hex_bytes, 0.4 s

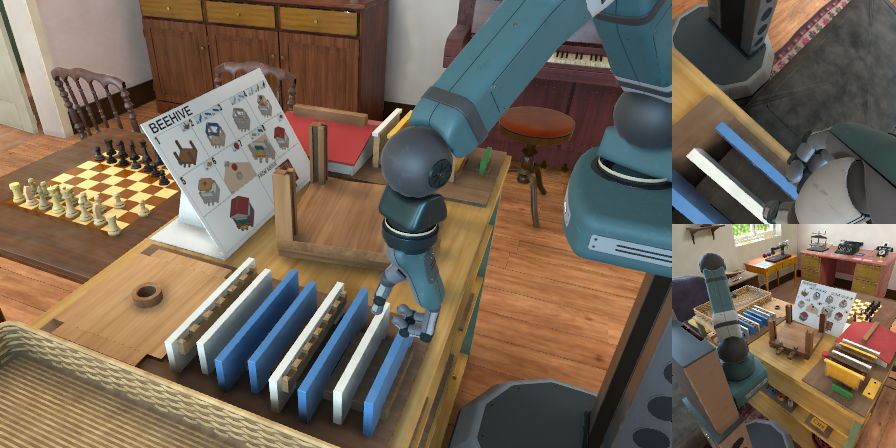R 62 470 535, -55 80 25, 73 60 -33, 9, tips 16 43 123, 23 66 96, 5 68 102. Base. Camera 611, 0 53 85, 100 0 0

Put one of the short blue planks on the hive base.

7DC92A90D7FE7E47D8E83800800800800800800800800800800800800
